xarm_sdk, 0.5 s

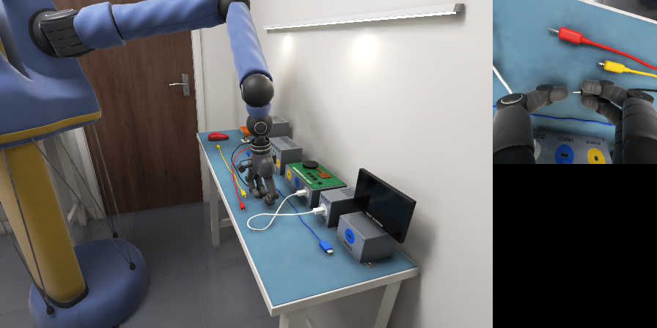R 217 -922 6, 8 -4 -100, 53 85 1, 19, tips 0 -22 159, 15 19 158, -15 22 163. Base. Camera -471 -1287 491, 77 48 -42, 53 -85 0
arm.set_servo_cartesian([217.3, -921.7, 5.6, 179.2, 5.2, 148.0])
arm.set_gripper_position(109)
arm.move_thumb(0.0, -21.7, 158.5)
arm.move_index(15.2, 18.8, 158.5)
arm.move_middle(-15.2, 21.7, 162.5)
base.move(0.0, 0.0, 0.0)

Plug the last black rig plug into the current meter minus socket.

arm.set_servo_cartesian([228.0, -929.1, 16.1, 179.4, 4.6, 139.0])
arm.set_gripper_position(121)
arm.move_thumb(0.0, -22.2, 158.9)
arm.move_index(15.2, 21.5, 161.1)
arm.move_middle(-15.2, 21.9, 161.9)
